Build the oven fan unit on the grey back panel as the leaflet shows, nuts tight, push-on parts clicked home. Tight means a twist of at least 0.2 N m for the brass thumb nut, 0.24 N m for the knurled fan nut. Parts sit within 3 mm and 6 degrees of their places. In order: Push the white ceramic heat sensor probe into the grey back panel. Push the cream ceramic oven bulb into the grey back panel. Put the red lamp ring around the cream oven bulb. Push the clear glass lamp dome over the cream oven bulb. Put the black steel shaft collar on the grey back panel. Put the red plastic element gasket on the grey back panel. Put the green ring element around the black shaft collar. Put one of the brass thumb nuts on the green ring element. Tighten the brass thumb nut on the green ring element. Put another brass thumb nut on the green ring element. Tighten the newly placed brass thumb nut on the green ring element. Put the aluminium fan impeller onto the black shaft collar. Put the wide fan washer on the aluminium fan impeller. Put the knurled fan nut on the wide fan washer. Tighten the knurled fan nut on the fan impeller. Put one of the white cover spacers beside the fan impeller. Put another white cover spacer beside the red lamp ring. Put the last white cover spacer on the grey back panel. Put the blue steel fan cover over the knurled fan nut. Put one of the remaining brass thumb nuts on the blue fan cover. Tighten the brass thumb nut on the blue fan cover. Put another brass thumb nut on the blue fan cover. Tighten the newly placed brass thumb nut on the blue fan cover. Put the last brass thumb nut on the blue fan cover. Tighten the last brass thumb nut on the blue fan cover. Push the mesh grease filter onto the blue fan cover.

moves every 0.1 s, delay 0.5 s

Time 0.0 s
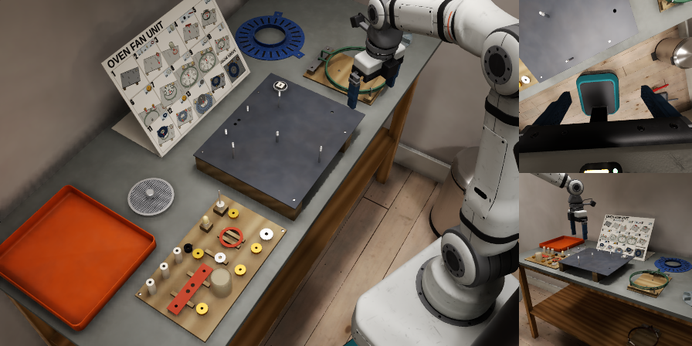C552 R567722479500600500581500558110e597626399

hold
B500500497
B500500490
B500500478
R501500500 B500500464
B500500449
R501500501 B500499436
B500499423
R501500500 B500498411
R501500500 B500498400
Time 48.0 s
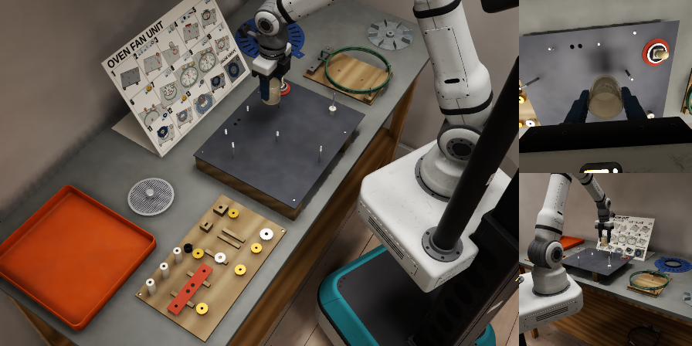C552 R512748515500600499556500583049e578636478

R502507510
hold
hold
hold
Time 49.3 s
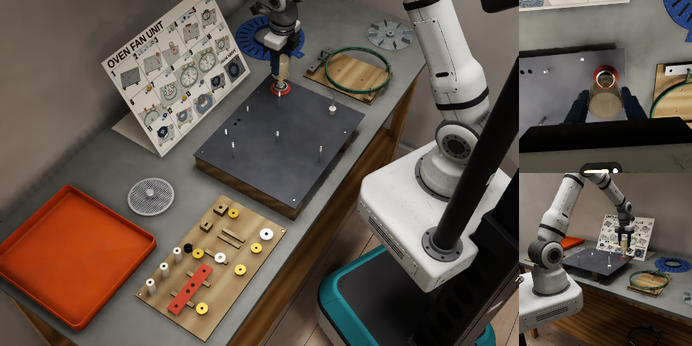C552 R518755539500600500556500583049e575642490

R501506500
R501505500
R500506500
R500506500
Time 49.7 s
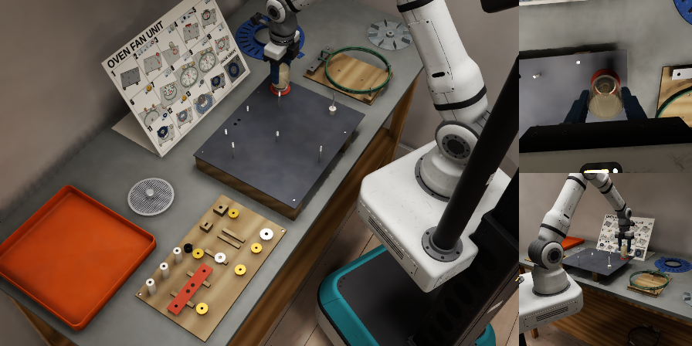C552 R518764539500600500556500583049e572645493

R500507499
R500505499
R500504500
R500506500
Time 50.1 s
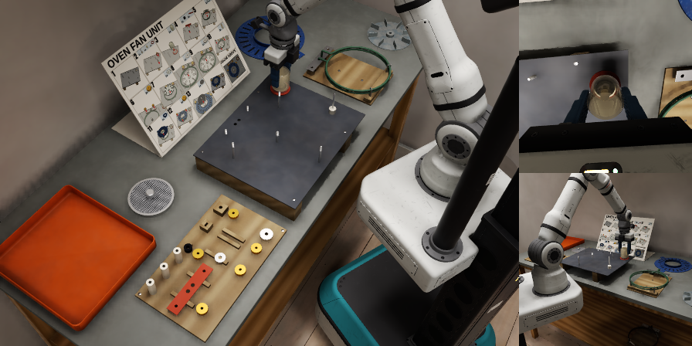C552 R518765540500600500556500583049e572645493

R500508500
R500510500
R500512500
hold
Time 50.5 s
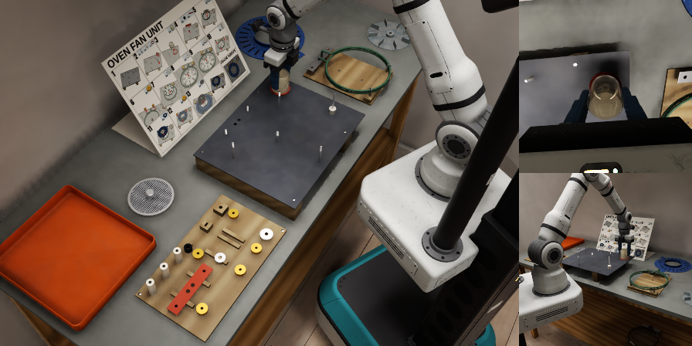C552 R518767539500600500556500583049e571646494

hold
R500505500
R500499500
R500498500
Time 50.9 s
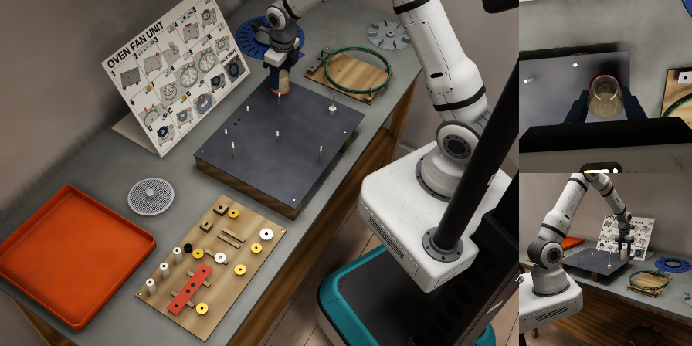C552 R518767539500600500556500583049e571646494

hold
hold
R500498500500500500511
hold
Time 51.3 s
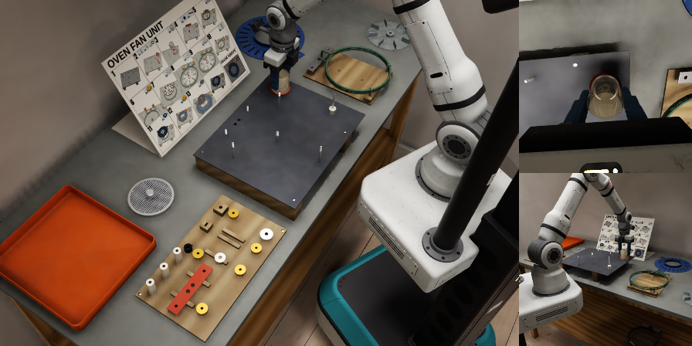C552 R518767539500600500556500583049e571646494

hold
hold
hold
hold
R501489500
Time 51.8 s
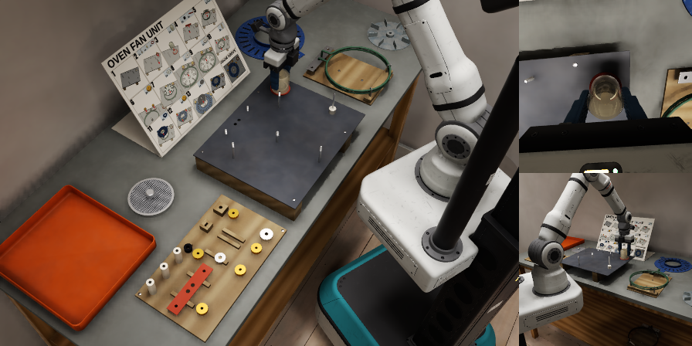C552 R518767539500600500556500583053e571646494

R500478499
R498468493
R496468484500500500472
R492473469500502500500
R489480456499504500500
